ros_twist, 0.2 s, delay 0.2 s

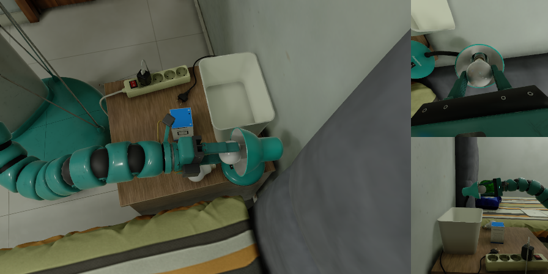R 785 115 247, 75 63 -19, 13 14 98, 53. Camera 852 -116 900, -19 33 -92, 85 52 1

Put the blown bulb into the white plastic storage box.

twist: {linear: {x: -0.179, y: -0.075, z: 0.026}, angular: {x: 0.15, y: 0.29, z: -0.11}}
gripper: {position: 0.050}
